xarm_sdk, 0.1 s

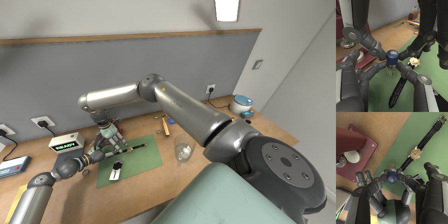R 631 -44 81, 1 1 -100, -94 -33 -1, 21, tips 0 -20 144, 23 78 145, 0 19 146, -23 88 140. L 629 -36 47, 28 -87 -40, -96 -28 -6, 20, tips 0 19 145, 23 -78 145, 0 -18 146, -23 -78 145. Base. Head -39 41. Camera 122 -52 666, 58 -47 -66, -63 -78 0
right.set_servo_cartesian([631.0, -44.3, 81.2, -179.2, 0.1, -70.7])
right.set_gripper_position(140)
right.move_thumb(0.0, -19.7, 144.3)
right.move_index(23.0, 77.9, 144.9)
right.move_middle(0.0, 18.8, 146.0)
right.move_ring(-23.0, 88.4, 140.5)
left.set_servo_cartesian([628.5, -36.3, 47.4, -171.8, -66.1, -80.9])
left.set_gripper_position(132)
left.move_thumb(0.0, 19.3, 144.5)
left.move_index(23.0, -78.1, 144.7)
left.move_middle(0.0, -18.0, 146.2)
left.move_ring(-23.0, -78.1, 144.7)
base.move(0.0, 0.0, 0.0)
head.move(-39.0, 41.3)

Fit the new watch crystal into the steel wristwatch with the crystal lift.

right.set_servo_cartesian([631.1, -44.2, 100.4, -179.3, 0.1, -71.5])
right.set_gripper_position(152)
right.move_thumb(0.0, -21.2, 143.7)
right.move_index(23.0, 78.0, 144.8)
right.move_middle(0.0, 20.2, 145.4)
right.move_ring(-23.0, 89.0, 139.7)
left.set_servo_cartesian([628.5, -35.9, 67.0, -171.9, -66.2, -80.7])
left.set_gripper_position(32)
left.move_thumb(0.0, -4.4, 133.7)
left.move_index(23.0, -78.0, 144.7)
left.move_middle(0.0, 19.3, 124.7)
left.move_ring(-23.0, -78.0, 144.7)
